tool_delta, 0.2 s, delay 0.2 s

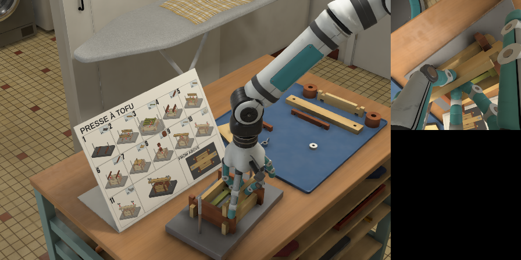R 115 966 1085, 1 100 0, -79 1 61, 8, tips 0 -13 145, 99 -32 141, 7 10 145, -6 9 145, -90 -29 145. Base. Camera 1086, 0 59 81, 100 1 0

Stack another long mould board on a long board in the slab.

R499500503500501500492t500519487i501500499m492485489r507484489l501500500
